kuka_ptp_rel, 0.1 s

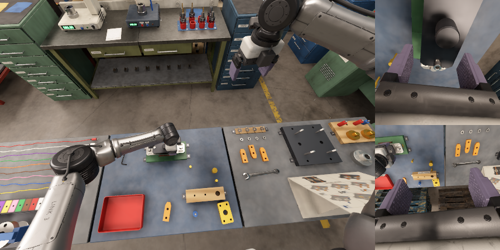R joints 108 49 -95 96 103 -97 48, 536 -275 1377, 0 0 -100, 0 -100 0, 94. L joints 65 16 -100 84 66 -72 -22, 478 20 969, 0 0 -100, 99 -11 0, 73. Torso joints 562. Base. Camera 223 -12 1691, 45 -9 -89, -19 -98 0

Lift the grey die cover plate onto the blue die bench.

L: PTP_REL {A1 -0.21, A2 1.17, A3 -0.04, A4 0.29, A5 -0.16, A6 0.47, A7 -0.74}
